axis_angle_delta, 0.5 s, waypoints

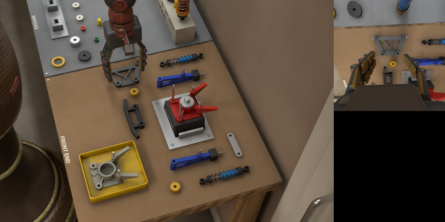R 503 92 67, 0 0 -100, 89 45 0, 83. Camera 738 -822 1191, -7 57 -82, 99 15 2

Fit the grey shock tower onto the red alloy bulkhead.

position: 0.3 0.0 -3.7; rotation: -0.13 0.48 -0.87 0.6; gripper: 6.3
